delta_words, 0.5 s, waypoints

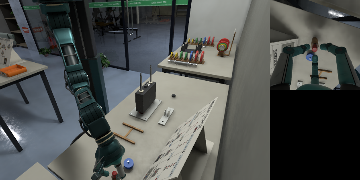R -103 544 325, 0 100 0, -69 0 73, 34, tips 0 -25 152, 22 13 152, -22 13 152. Base. Camera 636, -2 51 86, 100 4 0

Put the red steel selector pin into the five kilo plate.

R down 15 tipaway 0 close 2t500502500i499499500m502499500 B500500500
